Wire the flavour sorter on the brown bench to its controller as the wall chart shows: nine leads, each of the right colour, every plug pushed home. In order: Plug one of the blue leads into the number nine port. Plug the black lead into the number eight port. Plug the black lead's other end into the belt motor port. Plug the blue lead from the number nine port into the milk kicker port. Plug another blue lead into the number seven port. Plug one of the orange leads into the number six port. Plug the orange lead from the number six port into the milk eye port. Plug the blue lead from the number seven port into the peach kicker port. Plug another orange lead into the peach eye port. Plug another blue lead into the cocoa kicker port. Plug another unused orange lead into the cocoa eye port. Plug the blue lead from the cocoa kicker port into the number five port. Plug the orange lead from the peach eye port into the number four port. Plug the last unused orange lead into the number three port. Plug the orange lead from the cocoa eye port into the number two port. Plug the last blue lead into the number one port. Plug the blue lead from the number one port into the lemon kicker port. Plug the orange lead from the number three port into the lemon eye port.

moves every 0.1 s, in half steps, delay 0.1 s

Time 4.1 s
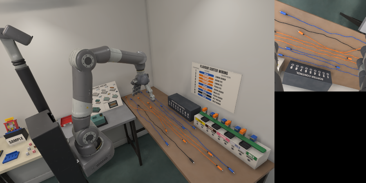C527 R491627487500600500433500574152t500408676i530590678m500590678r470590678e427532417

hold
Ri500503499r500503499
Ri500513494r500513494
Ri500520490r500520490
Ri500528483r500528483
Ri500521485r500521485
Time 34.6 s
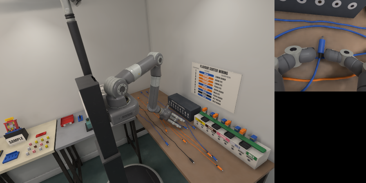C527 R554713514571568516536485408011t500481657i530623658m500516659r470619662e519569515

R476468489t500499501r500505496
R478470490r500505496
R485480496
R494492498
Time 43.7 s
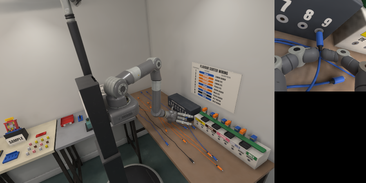C527 R573709504588547508532453418001t500486658i530625657m500511660r470624657e517580519

Rt500501499m500498499
Rt500502498i500498502m500494497r500498502
Ri500495505r500493506
Ri500493506
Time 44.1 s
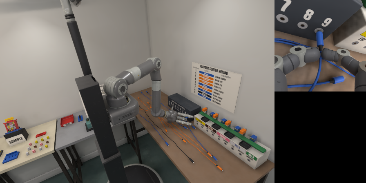C527 R573709504588547508532453418000t500487659i530624657m500511661r470624657e517580519

R502500501i500492506r500492506
Rt500503498i500492506r500492506
R504498501i500492506m500494497r500492506
R506498502i500492505r500492505
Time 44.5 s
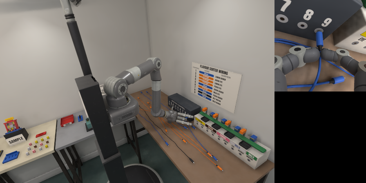C527 R573709504588547508532453418000t500487658i530615664m500510660r470615665e517580519

R509498505t500504498i500492505m500493497r500492505
R517498507i500492505m500492496r500493504
R521498508t500505498i500492505m500491496r500492504
R522500510t500505497i500493504r500493504
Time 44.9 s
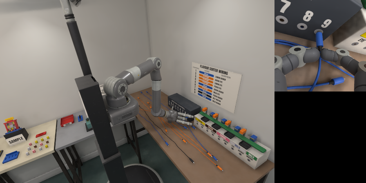C527 R574709504588547507532453418000t500487658i530606671m500510660r470606671e517580519

R518500509t500506497i500495503m500490495r500494503
Ri500496502r500495502
hold
hold
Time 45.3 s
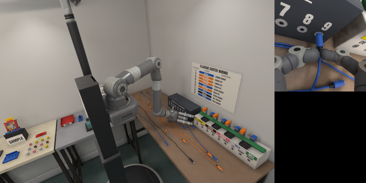C527 R575709505588547508532453418000t500487657i530598675m500510660r470596675e517579519

R508500502t500505498i500502499m500491496r500502499
R500500500t500501499i500513493m500497498r500512494
R494500498t500496500i500517490m500504500r500522487
R490496497t500494500i500516489m500507500
R484482500499498502500i500513490m500507501r500515489
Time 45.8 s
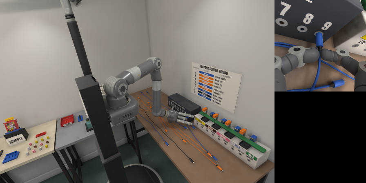C527 R574709505588547508532453418002t500486658i530608670m500511659r470607670e517580519

R476466504499496504500i500512490r500510492
R470452510496492507500m500501500r500507494
R462446516492486512500
R450440523491480516500
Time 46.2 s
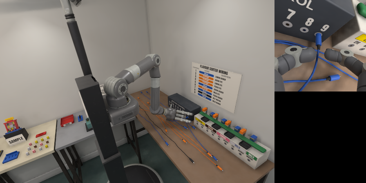C527 R569702506586550510536453420013t500481657i530623658m500517660r470623658e515571520

R439438531491478518500
R430444541490476520500
R426452548491474518500
R422462555489472516500
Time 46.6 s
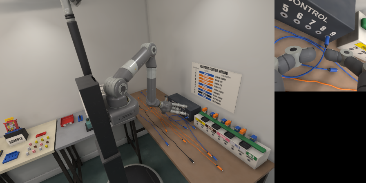C527 R556689513576562519555454430013t500481658i530624657m500517660r470624657e508550517

R419472558489472516500
R421480561491470516500
R420488563492470514500
R422494563492470512500
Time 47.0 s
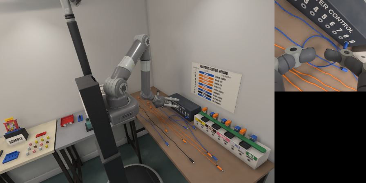C527 R538683525563572530573457448013t500481658i530624657m500517660r470624657e498535516

R421500567495468511500
R421506567495468511500
R423512566497468512500
R425514566499468510500e484502512
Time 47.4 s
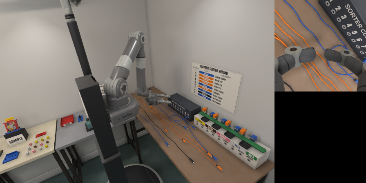C527 R520683540549578539587461469013t500481658i530624657m500517660r470624657e490530517

R428518565499466510500e487508515
R428522565501466511500
R428526565503466511500
R429530567503464511500
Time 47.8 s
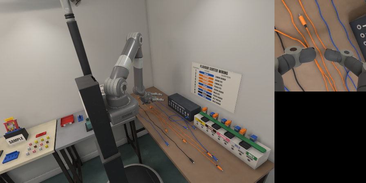C527 R503687555532581549594467492013t500481658i530624657m500517660r470624657e487532520

R432532566505464512500
R435534563507466512500
R437536561509468513500
R445538557509470513500e535554510
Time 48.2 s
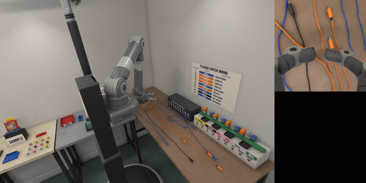C527 R487694570512581557595475517013t500481658i530624657m500517660r470624657e491540524

R452538553509472513500e538556506
R460536545509474513500e541556503
R473532536507478510500e542554499
R488520520
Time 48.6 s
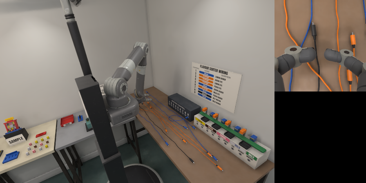C527 R475702582492578562591481536013t500481658i530624657m500517660r470624657e497552526

R498508506503498503500
hold
hold
R496512513498500501500
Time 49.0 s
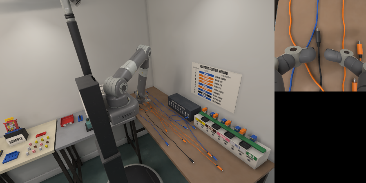C527 R474705584487576564590482540013t500481658i530624657m500517660r470624657e501556526

R492526529495500503500
R490532535495500503500
R493532533495500503500
R494528521494502500500
